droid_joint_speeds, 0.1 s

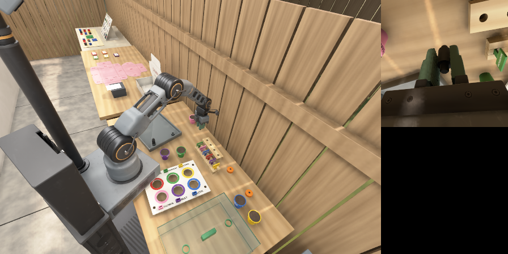R joints 6 56 78 0 47 22, 605 -57 894, 0 0 -100, -47 -88 0, 19. Torso joints 577. Base. Camera -181 -493 1691, 62 40 -67, 59 -80 6

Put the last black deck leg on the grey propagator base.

[-0.46, 0.21, -0.52, 0.00, 0.30, 0.46, 0.85, 0.000, 0.000, 0.000, 0.00]
